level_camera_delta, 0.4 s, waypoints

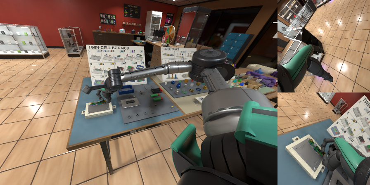R -157 364 397, -4 100 4, -61 -5 79, 0, tips 11 38 105, 26 53 107, 6 44 72, -10 40 65, -21 40 59. L -543 102 -3, 0 100 0, 95 0 -31, 96, tips 15 12 123, 21 -106 124, 4 -106 125, -13 -107 122, -28 -104 102. Base. Head -40 30. Camera 400, 5 59 81, 100 -9 0

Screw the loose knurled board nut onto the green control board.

R500500500t506503499i496497498m500500499r500500500l500500500 L500500500
